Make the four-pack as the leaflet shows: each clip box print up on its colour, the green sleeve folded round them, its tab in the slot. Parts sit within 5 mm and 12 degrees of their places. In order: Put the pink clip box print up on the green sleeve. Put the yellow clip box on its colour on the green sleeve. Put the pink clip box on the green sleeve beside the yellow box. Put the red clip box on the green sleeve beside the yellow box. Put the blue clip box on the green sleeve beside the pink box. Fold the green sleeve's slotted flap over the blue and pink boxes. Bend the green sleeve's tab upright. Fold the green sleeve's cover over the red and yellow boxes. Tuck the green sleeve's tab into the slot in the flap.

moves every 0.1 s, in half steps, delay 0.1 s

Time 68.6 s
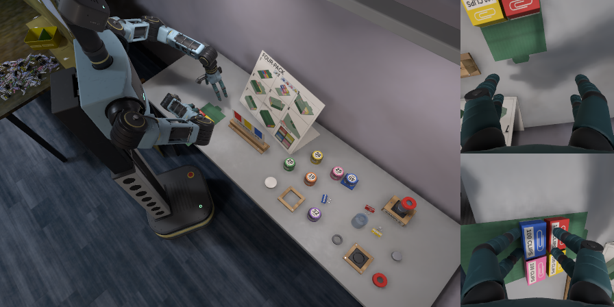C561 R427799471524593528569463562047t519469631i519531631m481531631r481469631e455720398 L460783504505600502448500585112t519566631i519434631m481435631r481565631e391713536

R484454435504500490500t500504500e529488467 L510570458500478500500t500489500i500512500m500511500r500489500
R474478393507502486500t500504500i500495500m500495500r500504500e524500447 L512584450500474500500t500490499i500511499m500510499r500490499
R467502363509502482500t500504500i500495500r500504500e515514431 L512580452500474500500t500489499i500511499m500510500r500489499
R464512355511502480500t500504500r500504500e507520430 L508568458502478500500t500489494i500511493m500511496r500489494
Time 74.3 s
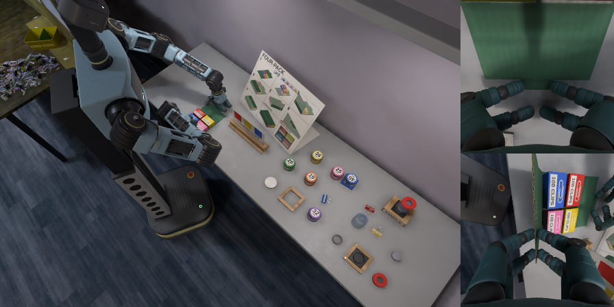C561 R430788448523595520570469564000t519492627i519505627m481506627r481493628e461721376 L464810495504600503432500573031t519523608i519477609m481488603r481511603e398724522

R529490529467500539500i500487493m500487493
R523496523467500539500
R517504517467500537500
R514510513469500537500
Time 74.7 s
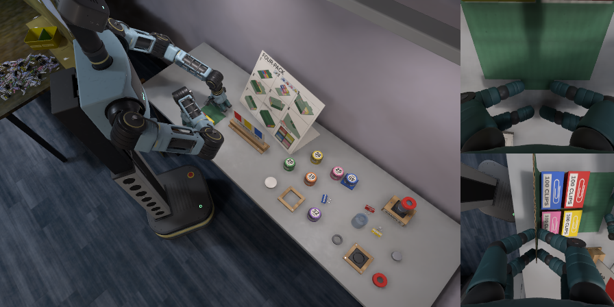C561 R435787452503600501574497568000t519492627i519505627m481505627r481493628e463717382 L464810495504600503432500573031t519523608i519477609m481488603r481511603e398724522

R512516512475500531500
R513518515481500523500
R515526515
R515530517
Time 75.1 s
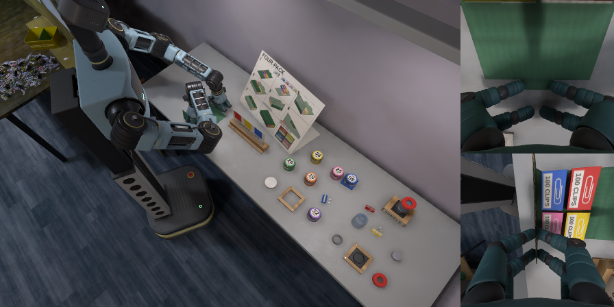C561 R437789454486598487572519566000t519492627i519505627m481505627r481493628e462717389 L464810495504600503432500573031t519523608i519477609m481488603r481511603e398724522

R515528515t500505498
R514524513
R508518508
Ri500486491m500485491
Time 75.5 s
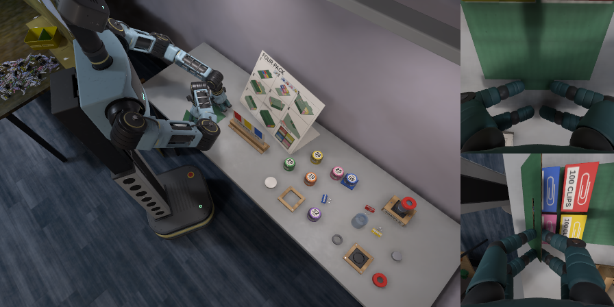C561 R439793457484598485572521566000t519492627i519506628m481506628r481493627e460718392 L464810495504600503432500573031t519523608i519477609m481488603r481511603e398724522

hold
hold
Ri500485491r500513495
hold
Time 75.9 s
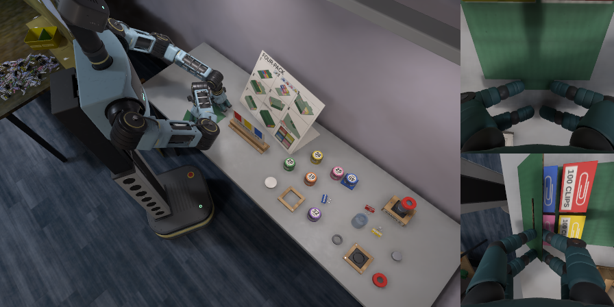C561 R439793457484598485572521566000t519492627i519506628m481507628r481493627e459718393 L464810495504600503432500573031t519523608i519477609m481488603r481511603e398724522

hold
R494490494508500490500t500502500i500492496m500492496r500507498
R486476487517500481500t500501500i500501500m500501500r500500499
R477468479525500473500t500498500i500502500m500502500r500498500
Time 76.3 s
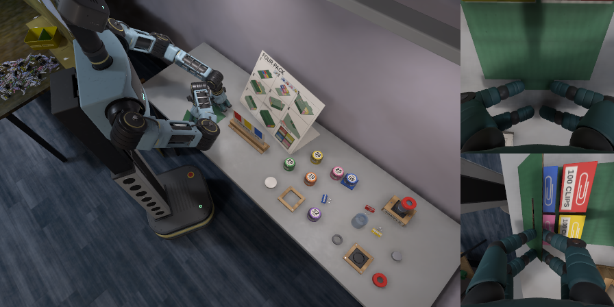C561 R439793457486598487572519566000t519492627i519507628m481507628r481493628e459718392 L464810495504600503432501573031t519523608i519476609m481488603r481511603e398724522

R467466471529498469500t500497500i500502500m500502500r500497500
R463466467529498469500
R463466467529500469500t500499500i500501500e516492455
R467464471529500469500t500501500
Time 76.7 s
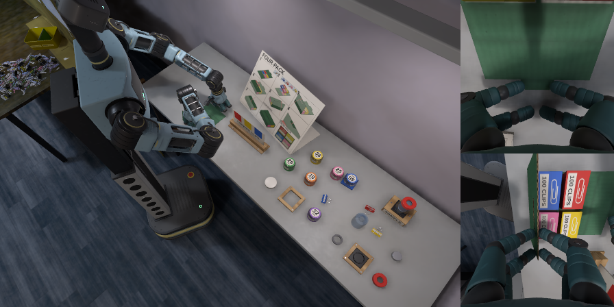C561 R435787453503600502573496568003t519489627i519509628m481509628r481490628e463717384 L464810495504600503432500573031t519523608i519477609m481488603r481511603e398724522

R469464471531500467500
R461476465531500465500t500497502i500505501m500505501r500496502
R450494454533500463500t500494503i500507502m500507502r500494503
R444518450533500463500t500493503i500507502m500507502r500494503
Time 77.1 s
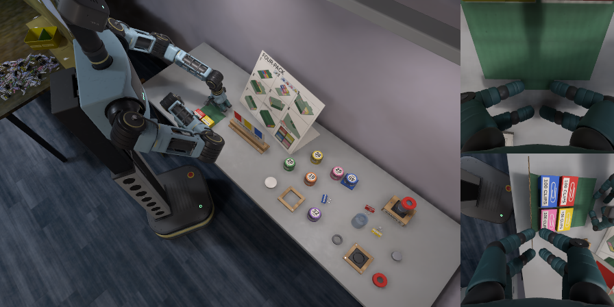C561 R430783448521596519570472565006t519489628i519511629m481511629r481489628e464717378 L464810495504600503432500573031t519523608i519477609m481488603r481511603e398724522

R446536454533500465500m500505502r500495502e469540485
R467548473525500475500t500497501i500503501m500503501e472532493
R490550496e482520501
R519538521506500494500e496504508
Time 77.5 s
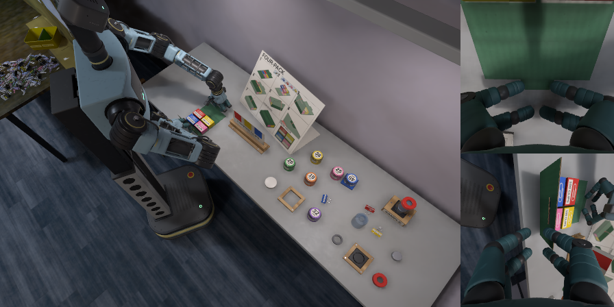C561 R424788442537586534563449559018t519483631i519517631m481517631r481483631e460723375 L464810495504600503432500573031t519523608i519476609m481488603r481511603e398724522

R539524535t500499500m500501500r500499500e506492512
R545516540
R541518538i500501500
R531522527
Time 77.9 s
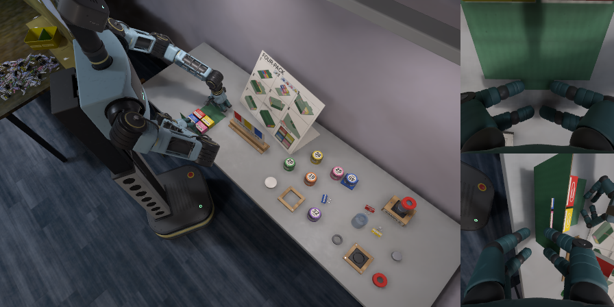C561 R429792447539585535563448558019t519482631i519517631m481518631r481482631e459723377 L464810495504600503432500573031t519523608i519477609m481488603r481511603e398724522

R523524521
R516522513
R510518508
R506512504
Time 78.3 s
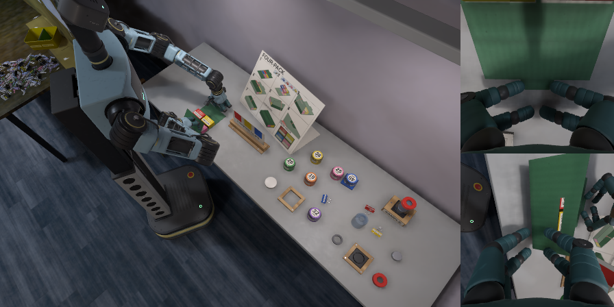C561 R433796451539585535563448558020t519482631i519518631m481518631r481482631e459723378 L464810495504600503432500573031t519523608i519476609m481488603r481511603e398724522

R502508502
Ri500501501
R500502500
hold
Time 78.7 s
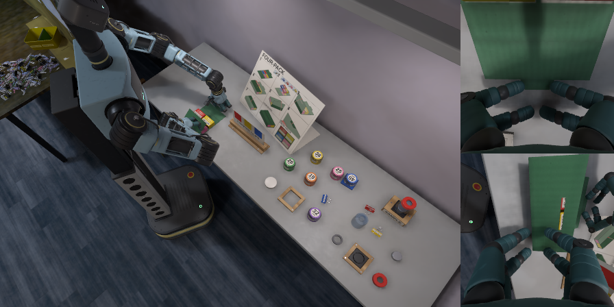C561 R433797451539585535563448558021t519482631i519519631m481518631r481482631e459723378 L464810495504600503432500573031t519523608i519477609m481488603r481511603e398724522

hold
Ri500499500
hold
R502502502
R508506506
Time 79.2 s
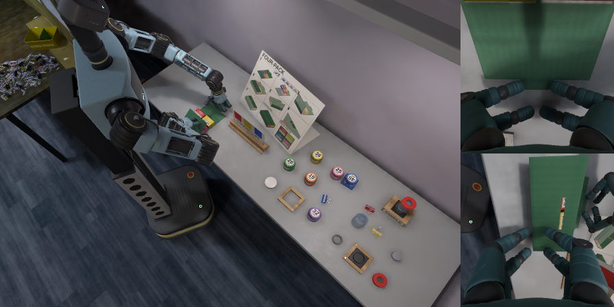C561 R433797452538585536563448558021t519482631i519519631m481518631r481482631e459723378 L464810495504600503432500573031t519523608i519476609m481488603r481511603e398724522

R512508510
R512510512
R512510510
R510510510i500499499
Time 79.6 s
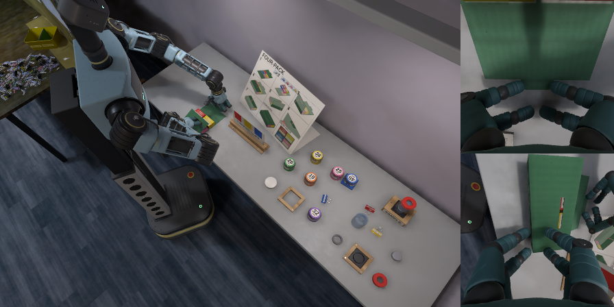C561 R435798453539585535563448558021t519482631i519519631m481518631r481482631e459723379 L464810495504600503432500573031t519523608i519476609m481488603r481511603e398724522

R508508506
R504508504
R502510502e502498506
R500510500
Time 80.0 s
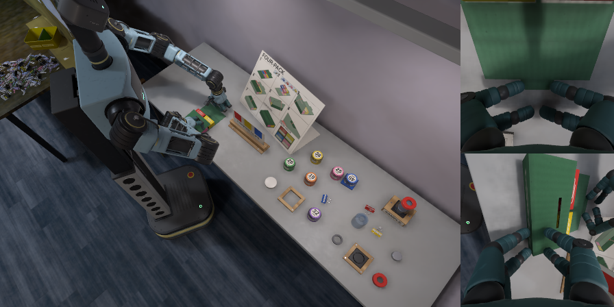C561 R436800454539585535563448558020t519482631i519518631m481518631r481482631e458723380 L464810495504600503432500573031t519523608i519476609m481488603r481511603e398724522

R500508500 L498500500504500496500
L496490500510500490500
L496478500519500483500
Ri500499501 L494466496527500473500
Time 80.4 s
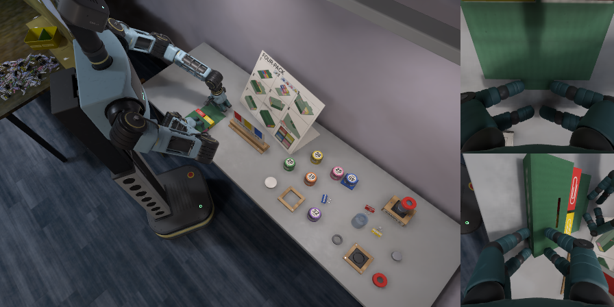C561 R436801454539585536563447558020t519482631i519518630m481519631r481482631e459723380 L464809495505600505432500573031t519523608i519476609m481488603r481511603e397724522

L492456494531500467500
Rm500500501 L488452490535500463500
L486450487535500461500
L483450483535500461500
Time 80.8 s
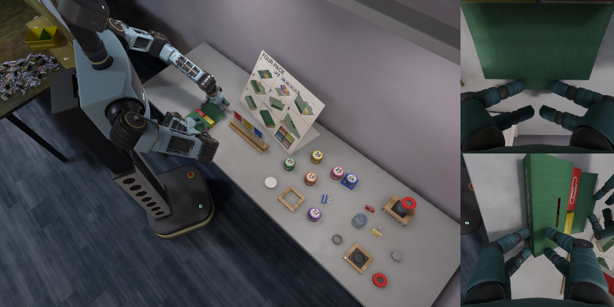C561 R436801454539585536562447558020t519482631i519518631m481519631r481482631e459723380 L463803495521596520432500573031t519523609i519476609m481488603r481511603e393724525

Rm500499500 L481454481533500463500
L479458481531500467500
L481464479525500475500
L481468481517500483500
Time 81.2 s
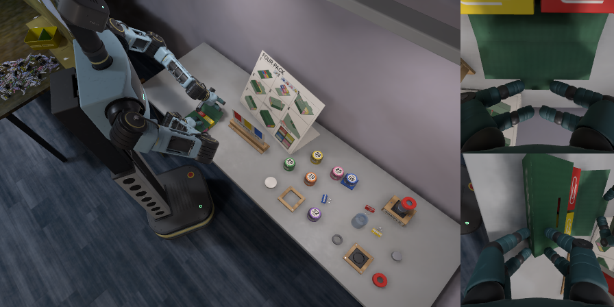C561 R436801454539585536562447558020t519482631i519518631m481519631r481482631e459723380 L461796493540584537432500573030t519523609i519476609m481488603r481511603e389726525

L485476483
Rm500498499 L488486490
Lt500490495i500515491
hold
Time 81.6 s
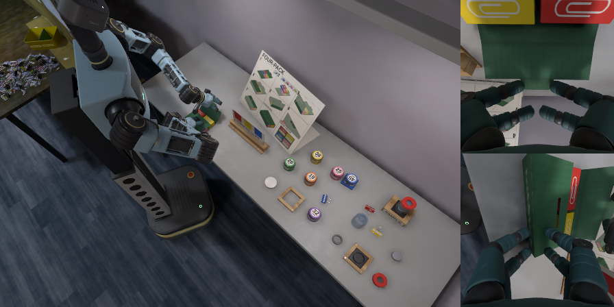C561 R436801454539585536562447558020t519482631i519518631m481519631r481482631e459723380 L459792490546578543432501573030t519523609i519476609m481488603r481511603e388727524

Rm500498500
hold
Lt500492496i500514492m500499501r500500501
Lt500499506i500509503m500494511r500506511
Lt500514518i500491518m500477525r500524525
Lt500531521i500468522m500457527r500544527
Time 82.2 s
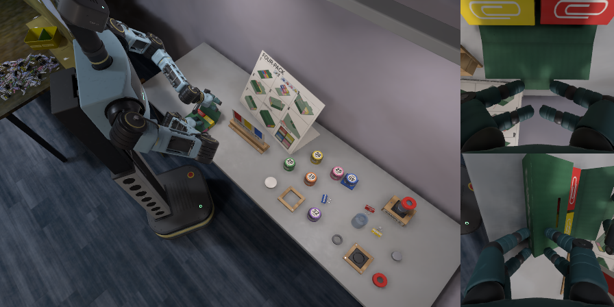C561 R436801455539585536562447558020t519482631i519518631m481518631r481482631e459723380 L459791490546578543432500573030t519523610i519477610m481487605r481512605e388727524

Lt500538515i500461517m500456518r500546518
Lt500527506m500468507r500533507
hold
Lt500506500i500490499m500490499r500510499
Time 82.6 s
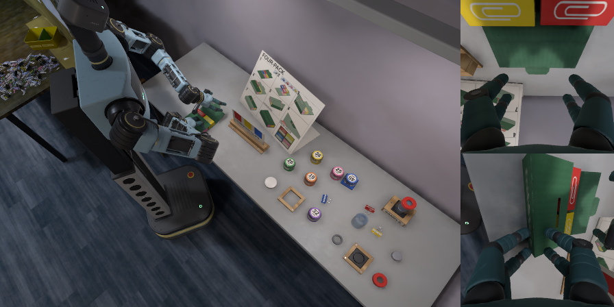C561 R436801454539585536562447558020t519482631i519518631m481519631r481482631e459723380 L459791490546578543432500573099t519560631i519444632m481444632r481556632e388727524

hold
Rm500497499 L500500500498498500500t500495499i500506499m500506499r500494499
Ri500498500 L500498500494494500500t500489500i500511500m500512500r500489500
L500496502488488502500t500489500i500511500
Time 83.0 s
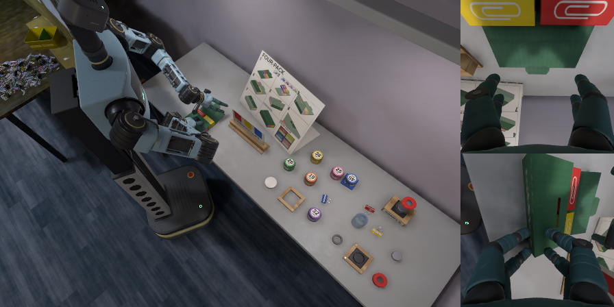C561 R436801454539585536562447558020t519482631i519518631m481519631r481482631e459723380 L459791490546578543431500573112t519564631i519436631m481436631r481564632e388727524

L500494504480482501500t500489500i500511500m500511500r500490500
R500504500 L500494504476478503500t500489500i500511500m500511500r500490500
L500494506472474505500t500489500i500511500m500511500r500490500
R502504500 L500492504470470505500t500489500i500511500m500511500r500490500
